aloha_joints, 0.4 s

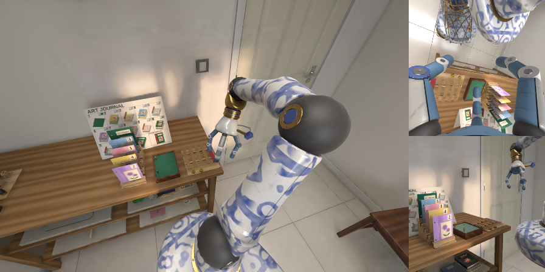R joints -72 -26 -109 107 -8 89 -93, 271 -206 1113, -16 46 -87, 50 80 33, 85, tips 0 -56 147, 41 24 147, -41 24 147. Torso joints 573. Base. Camera 2 98 1601, 55 -46 -70, -65 -76 0
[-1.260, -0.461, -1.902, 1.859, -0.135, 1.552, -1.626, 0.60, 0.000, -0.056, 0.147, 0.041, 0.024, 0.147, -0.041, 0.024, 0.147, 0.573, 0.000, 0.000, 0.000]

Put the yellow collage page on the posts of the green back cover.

[-1.545, -0.651, -2.061, 1.770, -0.019, 1.530, -1.296, 0.36, 0.000, -0.040, 0.147, 0.024, 0.014, 0.147, -0.024, 0.014, 0.147, 0.573, 0.000, 0.000, 0.000]
